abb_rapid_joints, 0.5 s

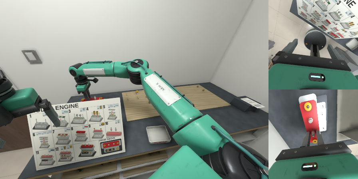R joints 104 7 -109 55 111 -84 160, 741 -36 151, 0 0 -100, -91 43 0, 23. L joints 117 39 -83 120 -59 99 -95, 410 124 318, 0 0 -100, 0 -100 0, 110. Torso joints 546. Base. Head -32 33. Camera 131 -47 557, 71 -45 -55, -53 -85 0
T_ROB_R: MoveAbsJ [103.7,7.1,-109.2,55.0,110.9,-84.0,159.7], vmax, fine, tool0;
T_ROB_R: g_MoveTo 22.6;
T_ROB_L: MoveAbsJ [117.2,38.6,-82.8,119.9,-59.3,99.5,-94.7], vmax, fine, tool0;
T_ROB_L: g_MoveTo 110.0;
Set_torso [546.0];
Set_base [0.0,0.0,0.0];
Set_head [-32.1,33.0];

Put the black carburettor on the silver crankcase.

T_ROB_R: MoveAbsJ [104.6,7.1,-108.5,54.6,111.1,-85.4,159.4], vmax, fine, tool0;
Set_base [0.0,0.1,0.0];
